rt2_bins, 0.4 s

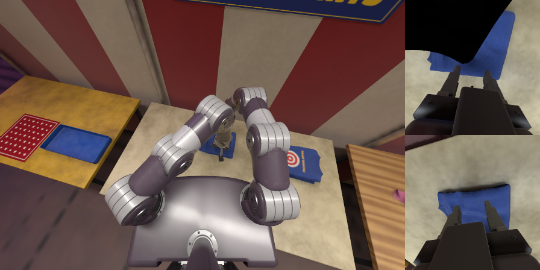R 540 -133 89, 3 8 -100, -27 -96 -9, 53. L 400 -106 90, 25 -3 -97, -26 -96 -4, 53. Base. Head 0 60. Camera 10 -1 912, 50 0 -87, 0 -100 0

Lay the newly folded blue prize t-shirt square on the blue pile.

0 128 128 128 128 128 128 110 119 80 124 96 137 118 110 128 128 128 128 128
